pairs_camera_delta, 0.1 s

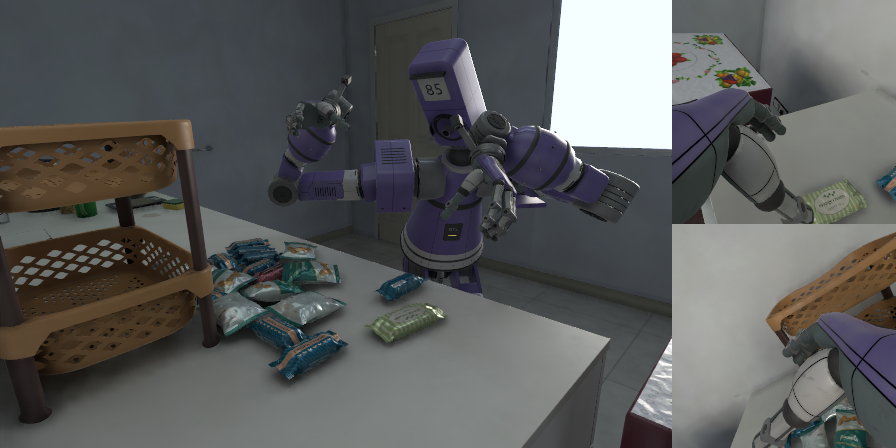R -30 -217 884, 33 53 -78, -92 -1 -39, 90, tips 15 -6 125, 21 99 126, 4 99 125, -12 100 122. L 230 -7 729, -58 81 -6, -44 -25 86, 84, tips 15 2 125, 21 -96 126, 4 -97 125, -12 -97 122. Camera 1297, -5 -96 -27

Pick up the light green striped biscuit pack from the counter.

R: position x=+9 y=+11 z=-9 rotation rx=+1.3 ry=-4.1 rz=+1.6 grip=-1 thumb thumb_x=+0 thumb_y=+0 thumb_z=+0 index index_x=+0 index_y=-1 index_z=+0 middle middle_x=+0 middle_y=+0 middle_z=+0 ring ring_x=+0 ring_y=+0 ring_z=+0 | L: position x=-38 y=+35 z=-1 rotation rx=+3.2 ry=-1.1 rz=-7.6 grip=-1 thumb thumb_x=+0 thumb_y=+0 thumb_z=+0 index index_x=+0 index_y=+0 index_z=+0 middle middle_x=+0 middle_y=+0 middle_z=+0 ring ring_x=+0 ring_y=-1 ring_z=+0
